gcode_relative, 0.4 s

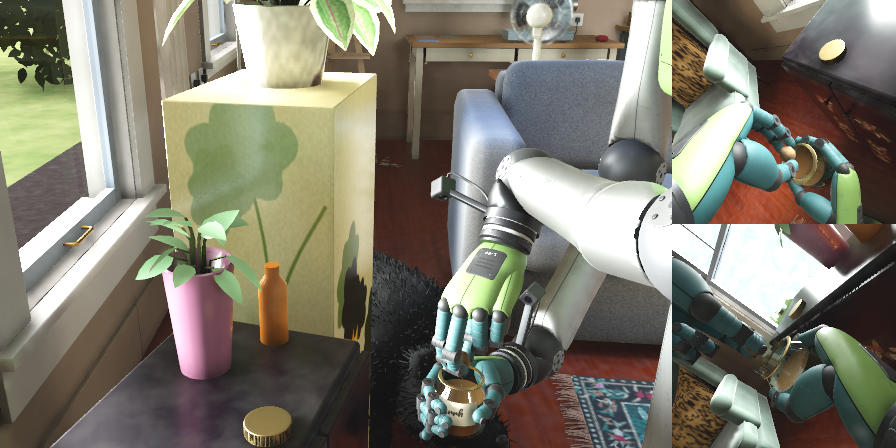R 381 146 9, 17 98 5, 98 -17 2, 25, tips 15 27 122, 21 71 123, 4 64 124, -13 66 119, -27 86 110. L 381 121 68, 1 1 -100, -61 -79 -1, 15, tips 15 -31 124, 24 -61 125, 6 -62 125, -10 -43 57, -22 -41 52. Camera 523 795 492, 1 -93 -36, -100 -1 0

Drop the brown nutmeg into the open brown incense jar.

T1 G91 G1 X0.0 Y0.0 Z0.0 A0.0 B0.0 C0.0 S9.7
T2 G91 G1 X-1.5 Y-2.9 Z1.0 A0.0 B0.5 C-0.1 S0.0
